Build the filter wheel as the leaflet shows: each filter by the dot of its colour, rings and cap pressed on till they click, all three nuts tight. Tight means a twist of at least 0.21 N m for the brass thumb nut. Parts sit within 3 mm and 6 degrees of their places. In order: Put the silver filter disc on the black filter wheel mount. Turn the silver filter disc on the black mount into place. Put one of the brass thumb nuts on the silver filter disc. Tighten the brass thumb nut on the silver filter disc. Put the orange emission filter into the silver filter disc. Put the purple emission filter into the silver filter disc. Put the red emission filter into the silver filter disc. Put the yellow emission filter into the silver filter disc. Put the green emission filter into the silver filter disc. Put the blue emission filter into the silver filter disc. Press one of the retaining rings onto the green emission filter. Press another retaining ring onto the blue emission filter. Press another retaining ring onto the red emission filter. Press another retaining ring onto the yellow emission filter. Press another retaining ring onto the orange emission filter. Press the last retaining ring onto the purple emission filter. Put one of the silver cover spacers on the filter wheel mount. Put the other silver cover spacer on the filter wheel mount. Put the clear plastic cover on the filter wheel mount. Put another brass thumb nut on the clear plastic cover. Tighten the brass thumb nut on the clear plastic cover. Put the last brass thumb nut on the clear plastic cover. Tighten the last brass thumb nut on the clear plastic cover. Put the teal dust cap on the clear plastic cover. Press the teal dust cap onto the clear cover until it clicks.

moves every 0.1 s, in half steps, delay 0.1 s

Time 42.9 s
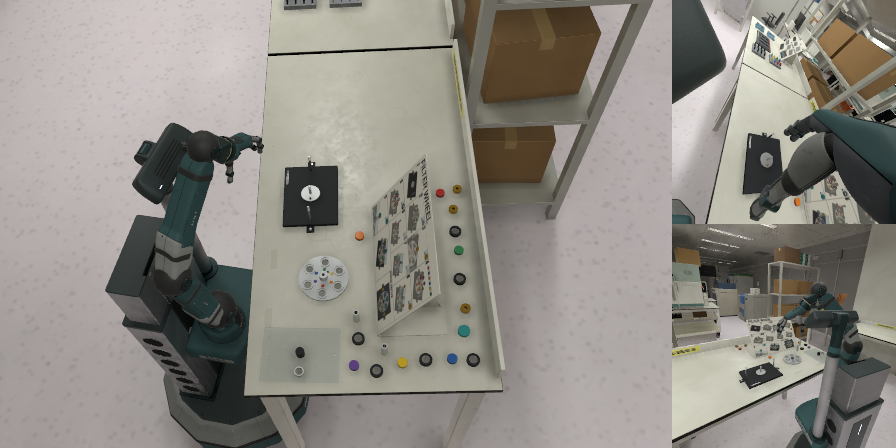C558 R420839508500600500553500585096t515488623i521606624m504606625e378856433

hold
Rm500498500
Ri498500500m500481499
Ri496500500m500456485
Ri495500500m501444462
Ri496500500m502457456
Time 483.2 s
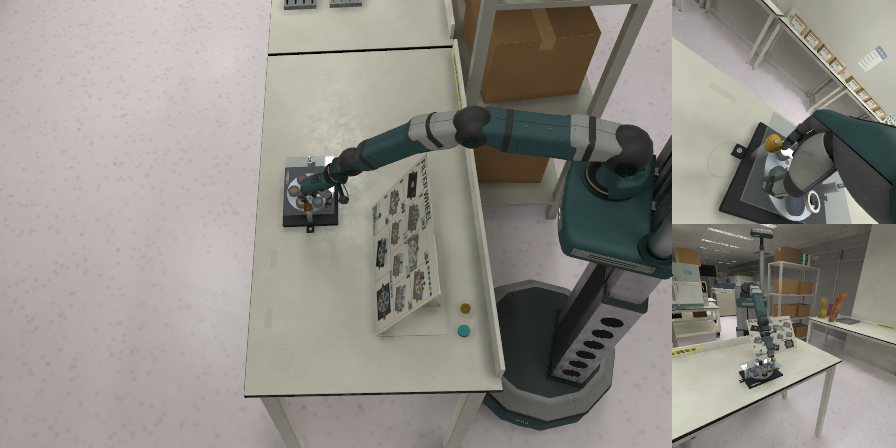C558 R461895512500600500402500521031t515514624i514575625m506544574e564797494

Ri500504500
Ri500504500
R497500495
R492500464500494500500
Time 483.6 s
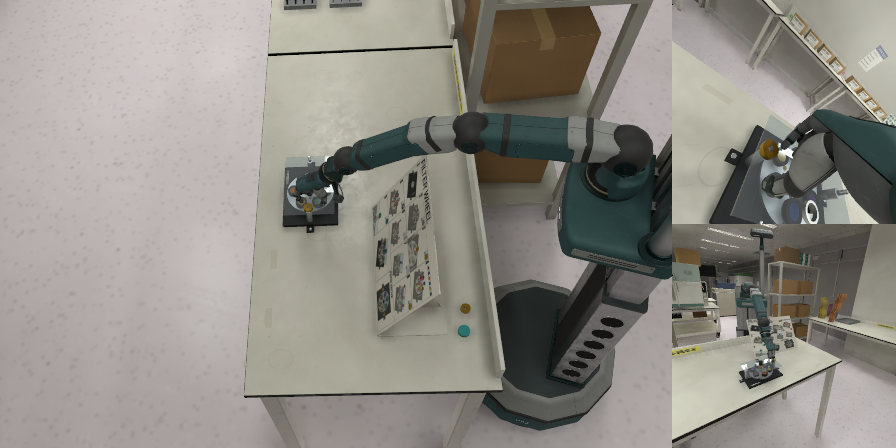C558 R460895512500600500402500521032t515514624i515578625m506544574e564798494

R494500435500490500500
R522500447
R548500476
R532498501
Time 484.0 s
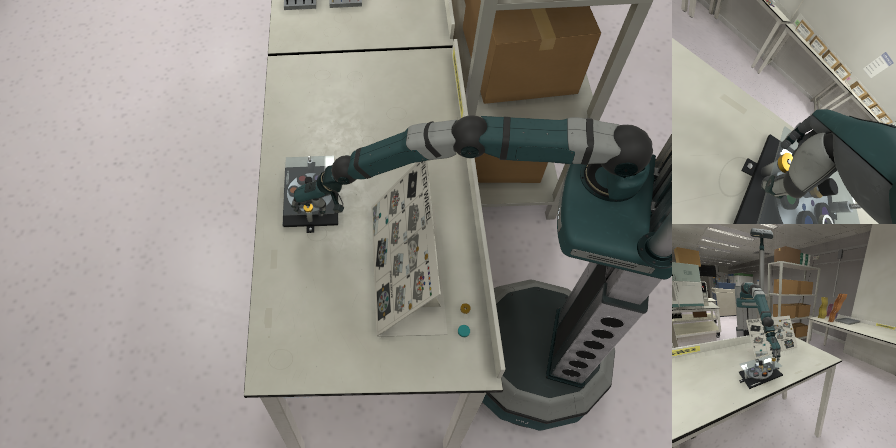C558 R461895503500600500401500516032t515514624i515579625m506544574e563794490

R501500511500502500500
R485502519
R488500525500504500500i499499500
R497500529
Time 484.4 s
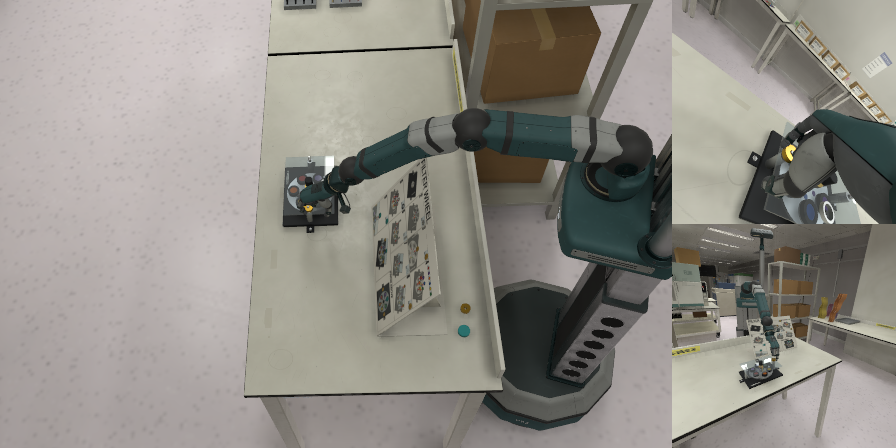C558 R463895503499600500401499517032t515514624i516579626m506544574e563791490

R504500528500504500500
R510500527500504500500i498496499
R516500521500504500500i498494499
R523500517i499492499
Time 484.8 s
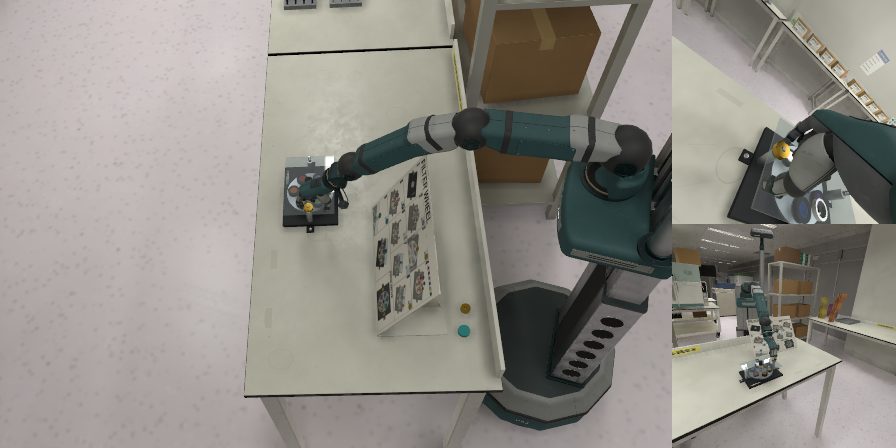C558 R463895509499600500402499519035t515514624i515584625m506544574e564790493

R521500514499504498500i500491500
R490500515i501490500
R456500510500500500500i501492500
R454502475500494500500i501499500
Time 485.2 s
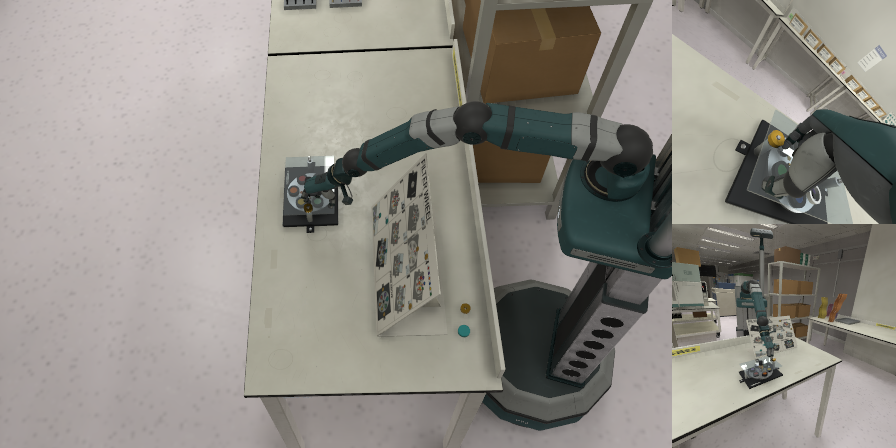C558 R464894511500600500402500521031t515514624i514576625m506544574e564795494

R477502440500490500500i501503500
R519498447
R548498476i500503500
R532498501
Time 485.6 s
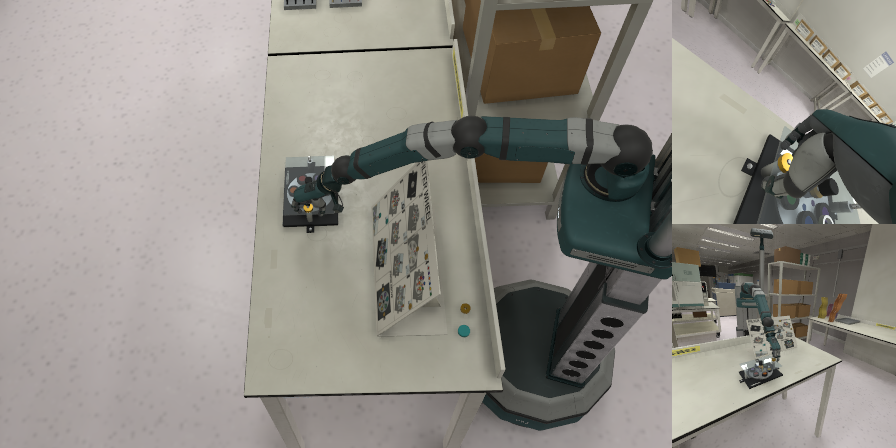C558 R461895503500600500401500516032t515514624i515578625m506544574e563795490

R500500513500502500500
R486502521
R488500525500504500500
R496500530
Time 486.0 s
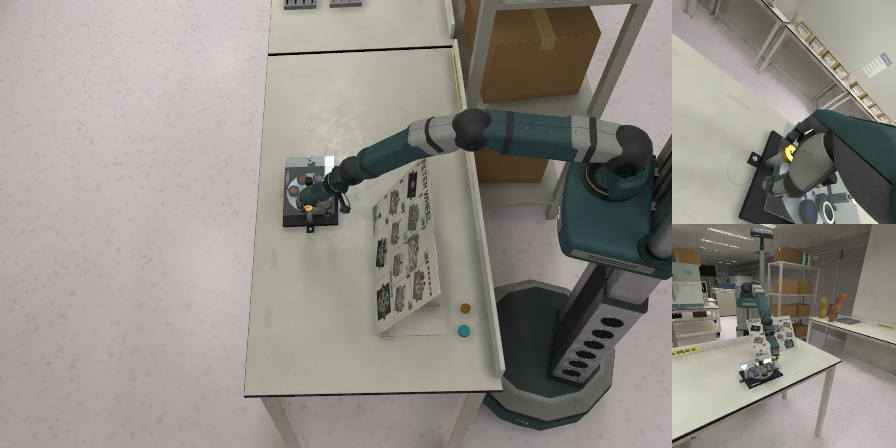C558 R463895503499600500401499516031t515514624i517577625m506544574e563790490

R502500533500506500500i497504501
R508500536
R517500536500506500500
R525502525i497495499
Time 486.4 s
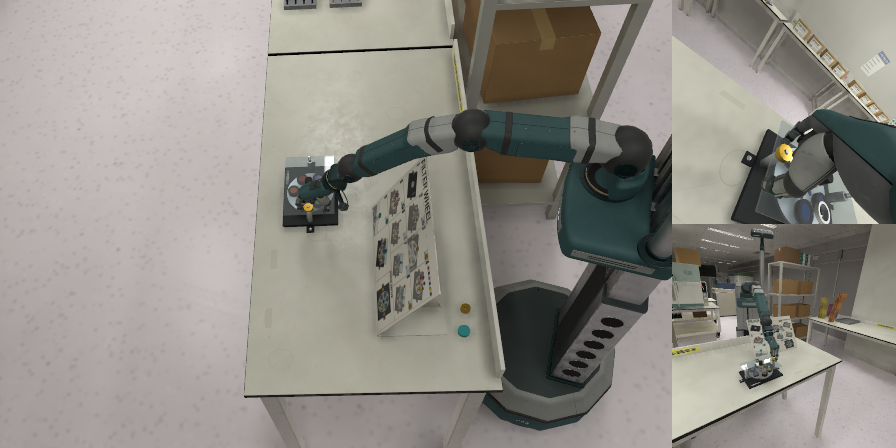C558 R463895508499600501402499519036t515514624i515586626m506544574e564790493

R520500512i498494499
R486500512499502498500i499494499
R453498514i500496500
R460500510i501498500
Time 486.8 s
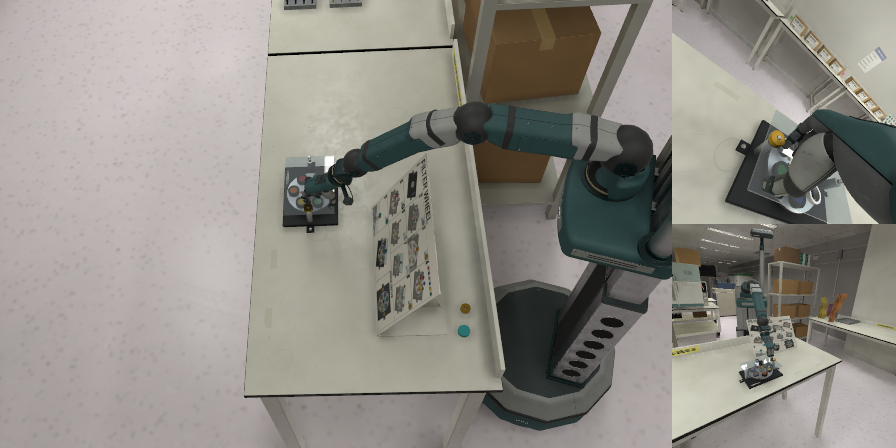C558 R464895511500600500402500521032t515514624i513579625m506544574e564795494

R484500504i501500500
Ri501501500
R502500504501500502500i501501500
hold
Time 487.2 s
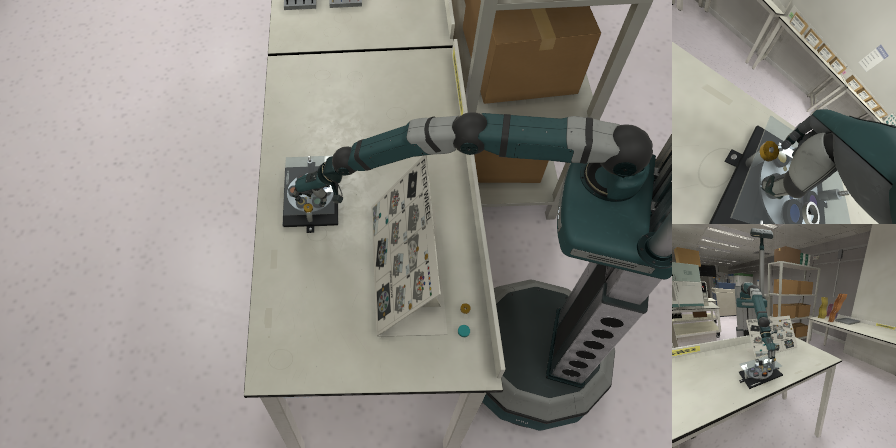C558 R460895512500600500402500521032t515514624i514579625m506544574e564798494

hold
R496498488512484501500
R493498479522466499500t501505500i501495500m500500499
R493500474529458498500t500505500i500495500m500499500
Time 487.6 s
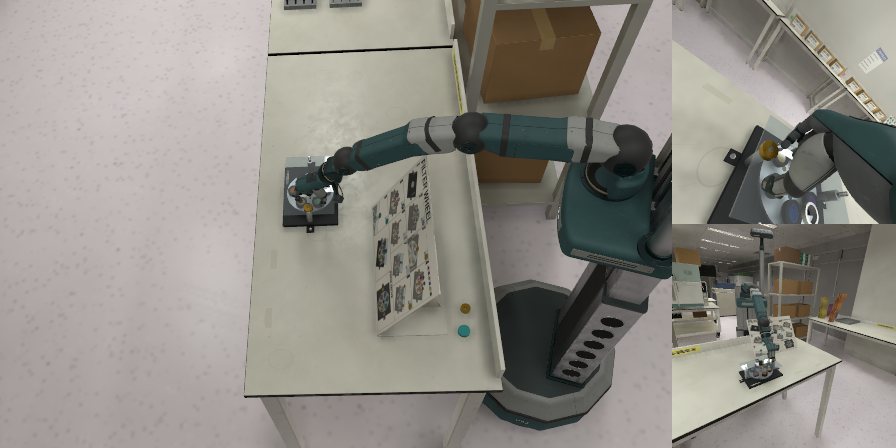C558 R459895511499600506401499513032t515514624i515579625m506544574e564798493

R494502476530458500500t500505500i500495500
R497502481531458503500t500504500i500496500
R501502488533460507500t500504500i500496500m500500499
R503502494534462509500t501510498i501490498m500500497
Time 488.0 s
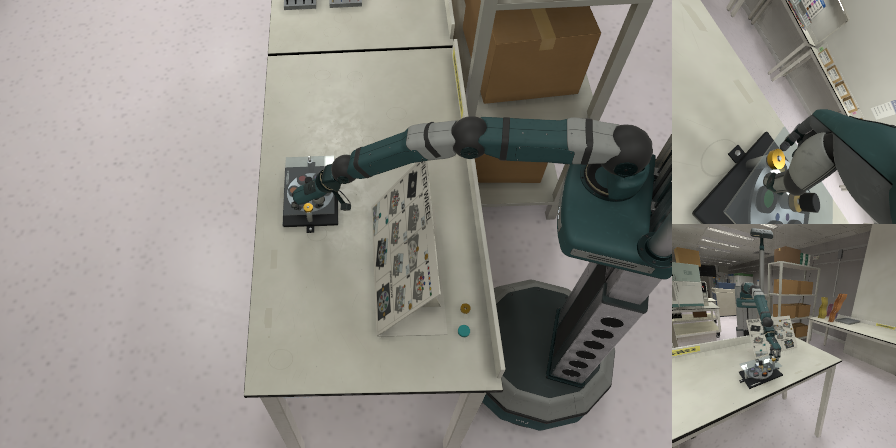C558 R458895508495597524401499486024t515519624i515574625m506543574e563798490

R503502494532464508500t501512498i501488498
R502502495521478505500t501516496i502484496m500500497
Rm500500497
Rt501512497m500500497
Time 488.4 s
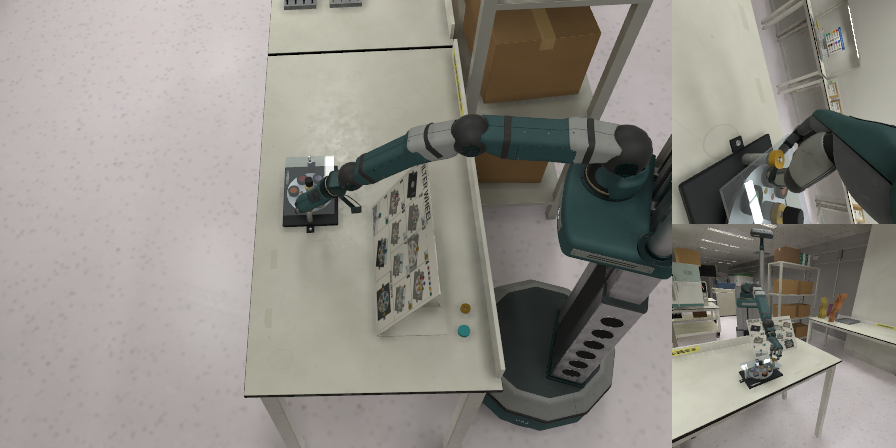C558 R458895508483589542407500463012t516527623i516566624m506543571e563794489

R500500500498502501500t501513496i502486496m500500497
R500498500490510499500m500500497
R498498501480520497500t501515496i502484496m500500497
R499498503476526497500m500500497
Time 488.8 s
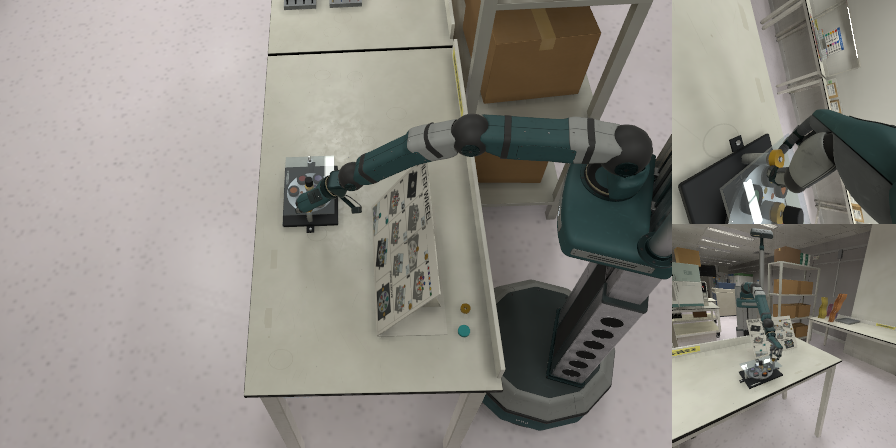C558 R458895508484590540406499465011t516528623i516565624m506543568e563794489

R499498503476528497500
R497500504477528499500t501514497i501486496m500501498
R498500505477528499500t502508499i500492498m500501498
R501500506477528499500t503507499i500495499
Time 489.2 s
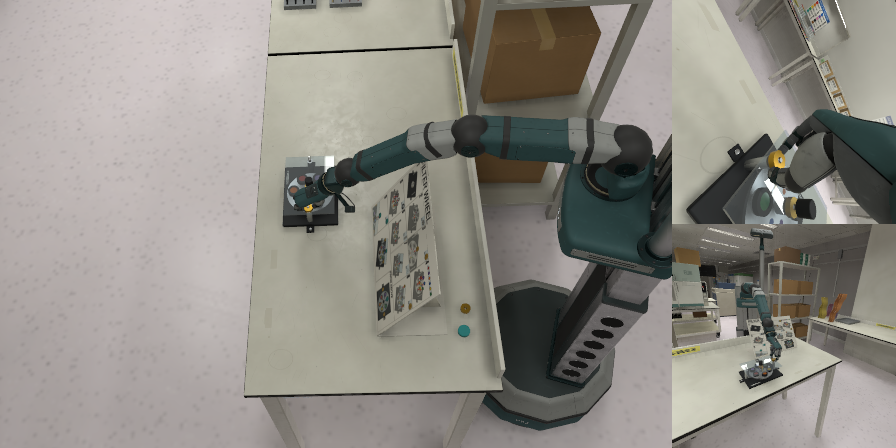C558 R458895508492597524401495487011t513528623i516564624m506544564e563796490

R501500506478528501500t505508499i501494499m500501499
R501500506478528501500t504507499i501495499
R500500504478528501500i501493498
R500500504477528503500t504509498i501491497
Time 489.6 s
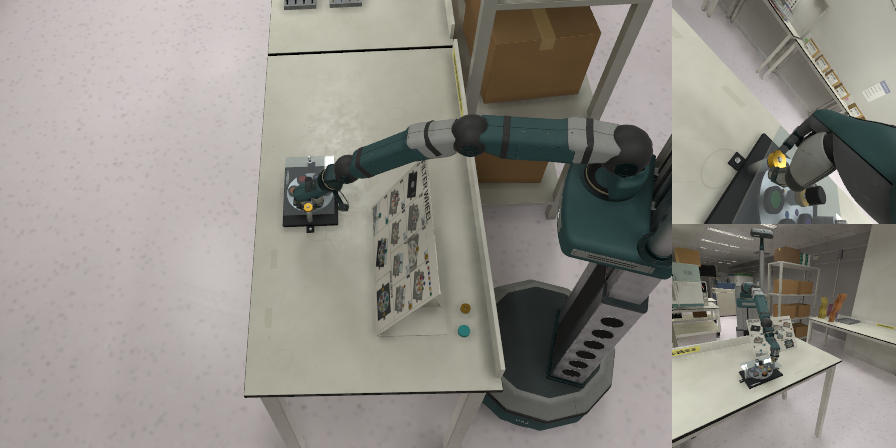C558 R458895508495599511400495505011t514529624i516565625m506545563e563797491

R501500506478528505500t504511497i501489497
R501500506478528505500t505513496i501487496
R503502505478528505500t506515496i502486496
R504502507478528505500t507517495i502484495
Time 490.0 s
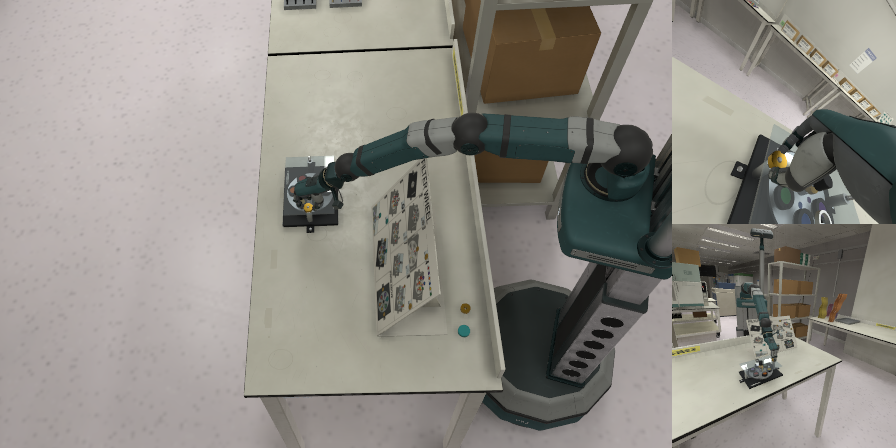C558 R458895508493600496404494526011t512529624i516565625m506545563e564796492

R504502507479528507500t508517495
R504502507477528508500
R504502507477528508500t509516495
R504502507478528510500
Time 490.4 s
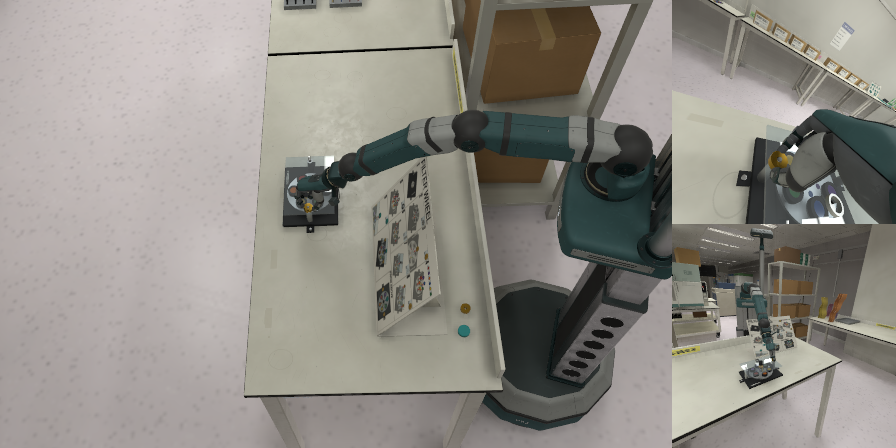C558 R458895508485597482411495546010t510530623i517565625m506545563e564795493

R504504507476528511500t512516495
R506504506476528511500
R502504504479524511500
R498502501488516507500
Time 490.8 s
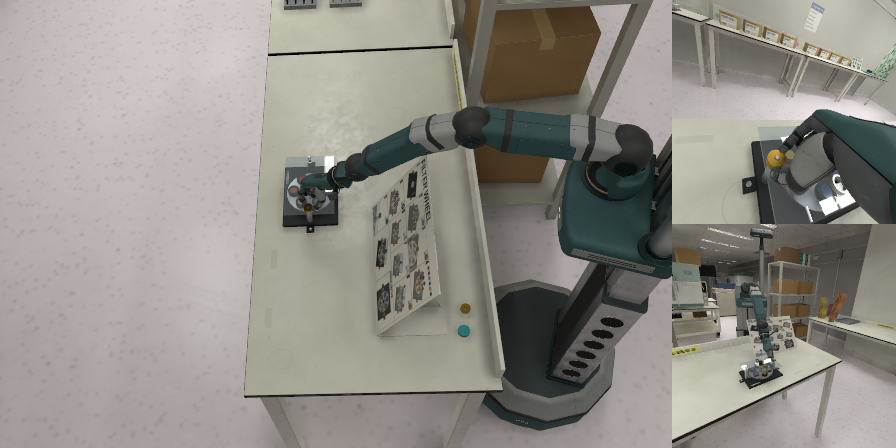C558 R459895509474592471423498563009t512531623i516564625m506545563e564793494

R497502499495506503500t511515496
R496502497
hold
Rt509511497i501488496
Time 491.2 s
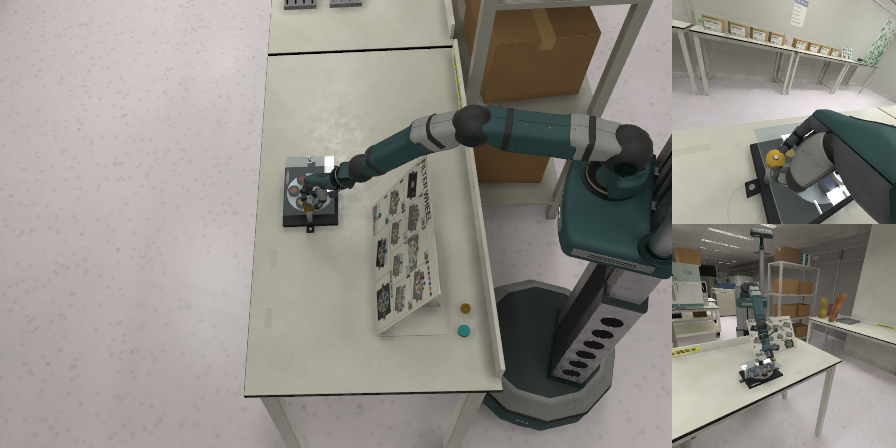C558 R459895509469589467427500568009t512531623i516564625m506545563e564792494

Rt503504499i500496499
R496502497502498499500t500499500i500501500
R494500497515482494500t500496500i500503500
R493500495530466488500t501495500i500504500
R492500493537456484500
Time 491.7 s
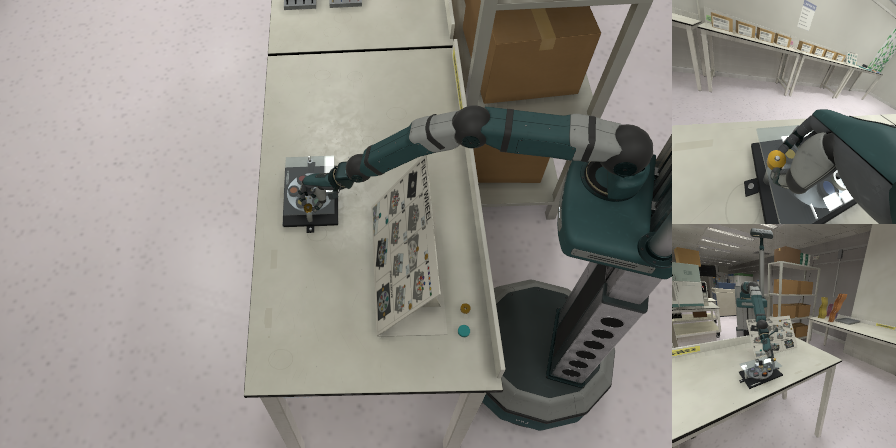C558 R459895509474592471422497562012t510529622i515567625m506545563e564793494

R494500494537454484500t501497500
R495500496539454488500t500497501
R497500495538454491500i501500500
R499498494537454493500
